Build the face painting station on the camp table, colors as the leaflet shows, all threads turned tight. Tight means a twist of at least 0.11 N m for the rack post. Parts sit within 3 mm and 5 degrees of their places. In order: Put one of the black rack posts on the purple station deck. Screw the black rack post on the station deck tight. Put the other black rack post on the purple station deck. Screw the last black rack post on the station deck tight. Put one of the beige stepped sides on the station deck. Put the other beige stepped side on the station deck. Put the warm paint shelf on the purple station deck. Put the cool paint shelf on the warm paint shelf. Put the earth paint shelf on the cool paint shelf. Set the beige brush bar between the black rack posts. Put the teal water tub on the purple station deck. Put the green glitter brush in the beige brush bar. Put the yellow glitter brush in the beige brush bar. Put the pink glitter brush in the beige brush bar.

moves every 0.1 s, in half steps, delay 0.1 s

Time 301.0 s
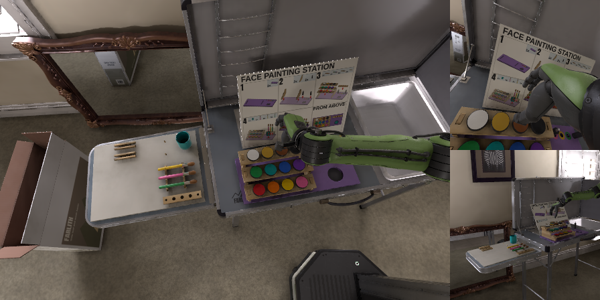C566 R543678345477597513511490599064t515507624i523586625m506586625r490540566e626628304

hold
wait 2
B506500505
B518500515
R496500498500500500500 B533501529
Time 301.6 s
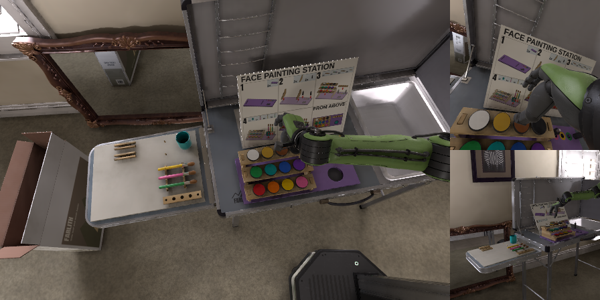C566 R541678345477596513510489599064t515507624i523586625m506586625r490540566e625628304

B546502541
R486504497 B556502549
B561503552
B562503554
